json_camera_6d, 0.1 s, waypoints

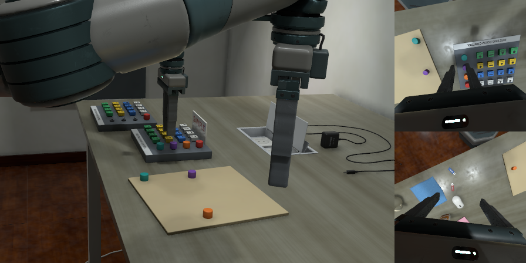R 120 39 718, -5 95 31, 21 -29 93, 128. L -80 -7 1441, -5 95 31, -30 -31 90, 34. Base. Camera 534, 5 -95 -31
{"right": {"position": [0.120, 0.039, 0.718], "rotation": [-0.975, -0.116, 0.188, 0.214, -0.291, 0.933], "gripper": 0.128}, "left": {"position": [-0.080, -0.007, 1.441], "rotation": [-0.952, 0.047, -0.303, -0.302, -0.314, 0.900], "gripper": 0.034}, "base": [0.000, 0.000, 0.000]}

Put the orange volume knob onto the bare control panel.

{"right": {"position": [0.120, 0.039, 0.718], "rotation": [-0.975, -0.114, 0.188, 0.214, -0.295, 0.931], "gripper": 0.128}, "left": {"position": [-0.040, 0.038, 1.309], "rotation": [-0.950, 0.046, -0.308, -0.307, -0.306, 0.901], "gripper": 0.034}, "base": [-0.001, 0.000, 0.000]}
